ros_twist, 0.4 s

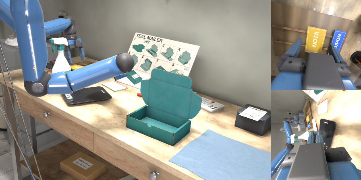R 452 -231 176, 49 75 -44, 4 -52 -85, 10. L 642 260 81, 1 -28 -96, -100 -7 1, 93. Base. Camera -458 -1128 597, 71 60 -37, 65 -75 5

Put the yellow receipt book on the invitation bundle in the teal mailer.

right_twist: {linear: {x: -0.063, y: -0.082, z: -0.010}, angular: {x: 0.00, y: -0.04, z: 0.03}}
right_gripper: {position: 0.000}
left_twist: {linear: {x: -0.001, y: -0.001, z: 0.000}, angular: {x: 0.00, y: 0.00, z: 0.00}}
left_gripper: {position: 0.093}
cmd_vel: {linear: {x: 0.000, y: 0.000}, angular: {z: 0.000}}
